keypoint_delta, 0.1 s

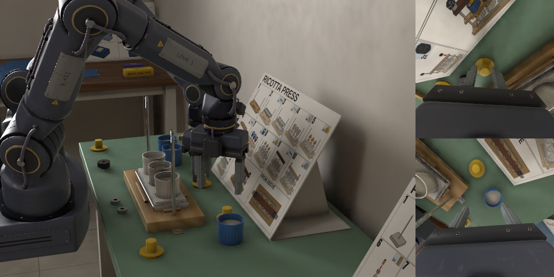R 23 523 1231, 0 100 0, 91 0 -40, 74. L -17 617 1515, 0 100 0, -55 0 -83, 35. Base. Camera 645, 0 32 95, 100 0 0

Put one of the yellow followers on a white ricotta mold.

R500500500 L499500500516499521488499479 B500500500
